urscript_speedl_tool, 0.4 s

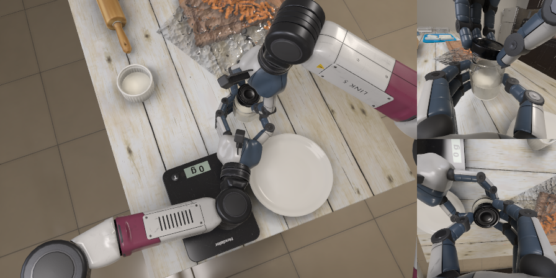R 81 663 320, -18 98 5, -45 -12 89, 43, tips 0 -31 144, 23 19 146, 0 30 146, -23 19 146. L 80 724 314, 18 14 97, 98 0 -18, 52, tips 0 35 144, 23 -35 146, 0 -34 146, -23 -33 146. Camera 830, -1 95 32, 100 1 0

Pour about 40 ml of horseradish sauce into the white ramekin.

speedl(in_tool([-0.001, -0.003, 0.006, 0.24, -0.31, 0.00]), a=5) # right
rq_move(198) # right
set_thumb([0.000, 0.000, 0.000]) # right
set_index([0.000, 0.000, 0.000]) # right
set_middle([0.000, 0.000, 0.000]) # right
set_ring([0.000, 0.000, 0.000]) # right
speedl(in_tool([0.000, 0.001, 0.000, 0.00, 0.00, 0.00]), a=5) # left
rq_move(180) # left
set_thumb([0.000, 0.000, 0.000]) # left
set_index([0.000, 0.000, 0.000]) # left
set_middle([0.000, 0.000, 0.000]) # left
set_ring([0.000, 0.000, 0.000]) # left
